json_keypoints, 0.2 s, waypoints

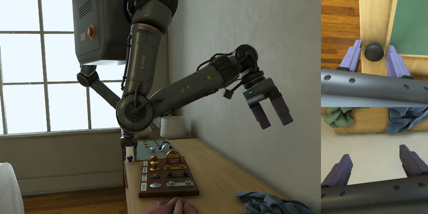R 285 -480 327, 21 -39 -90, 42 86 -27, 94. L 263 386 23, 0 0 -100, 85 -53 1, 50. Base. Camera -396 -874 448, 57 81 -9, 82 -58 -3
{"right": {"points": [259.6, -433.5, 434.5, 260.5, -529.3, 342.5, 308.9, -431.0, 311.2]}, "left": {"points": [262.1, 386.2, 143.4, 292.4, 367.4, 23.6, 233.0, 404.4, 23.2]}, "base": [0.0, 0.0, 0.000]}

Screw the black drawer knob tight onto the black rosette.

{"right": {"points": [259.4, -433.7, 434.6, 260.5, -529.4, 342.4, 308.8, -430.9, 311.3]}, "left": {"points": [262.0, 386.0, 143.5, 275.3, 377.8, 23.6, 249.8, 393.7, 23.4]}, "base": [0.0, 0.1, 0.000]}
